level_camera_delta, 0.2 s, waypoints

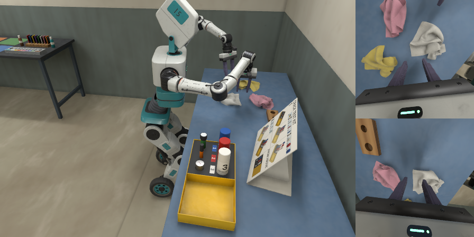R 413 750 1409, 5 96 26, -98 0 19, 52. L 370 749 1632, 15 97 -21, -83 0 -56, 52. Base. Camera 888, -1 57 82, 100 1 0

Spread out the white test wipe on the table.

R501500499500500500500 L502508498500500500497 B500500500
